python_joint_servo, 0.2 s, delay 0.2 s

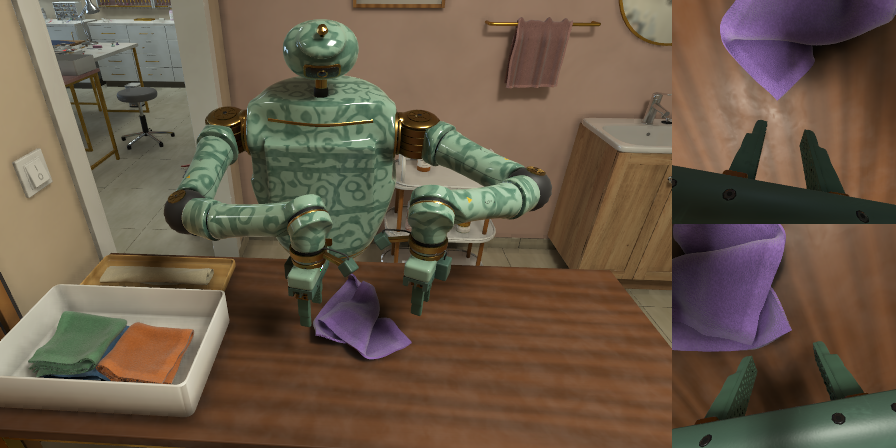R joints 85 7 -74 84 120 -128 41, 489 10 90, -1 1 -100, 98 -21 -1, 60. L joints 88 47 -75 107 128 -123 -14, 481 226 110, 0 0 -100, -91 41 0, 36. Torso joints 295. Base. Camera 1153 99 686, -86 -5 -51, -6 100 0
right.servo_j([1.477, 0.129, -1.287, 1.473, 2.097, -2.233, 0.717])
right.gripper.move(0.060)
left.servo_j([1.538, 0.826, -1.308, 1.863, 2.227, -2.145, -0.239])
left.gripper.move(0.036)
torso.move(0.295)
base.move(0.000, 0.000, 0.000)

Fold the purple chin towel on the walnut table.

right.servo_j([1.488, 0.161, -1.339, 1.487, 2.069, -2.150, 0.952])
right.gripper.move(0.056)
